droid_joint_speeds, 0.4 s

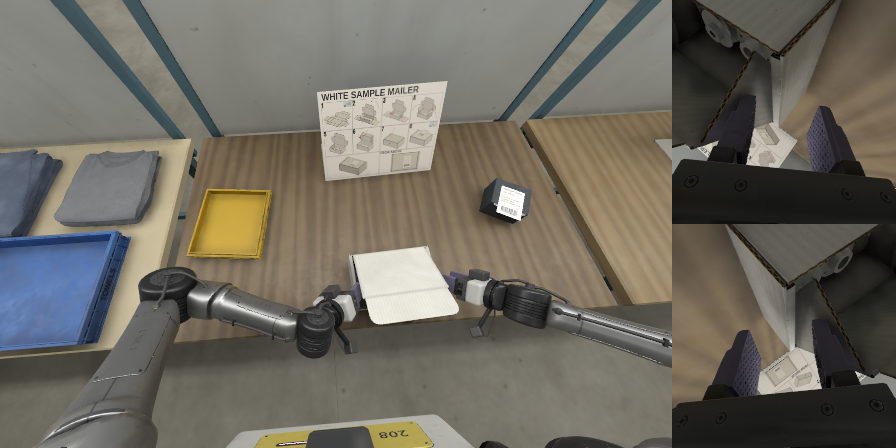R joints 18 88 -70 130 22 -12 80, 308 -325 101, 47 51 -72, -14 85 51, 49. L joints 48 23 -103 131 1 -78 118, 297 -42 102, 51 -47 -72, 6 86 -51, 49. Torso joints 429. Base. Head -4 66. Camera 219 -4 734, 41 -3 -91, -7 -100 0

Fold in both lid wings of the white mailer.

[0.15, 0.10, -0.03, -0.01, 0.95, 0.00, -0.80, 0.47, 0.06, 0.10, 0.07, 0.11, 0.19, 0.02, -0.02, 0.47, 0.000, 0.000, 0.000, 0.000, 0.00, 0.00]
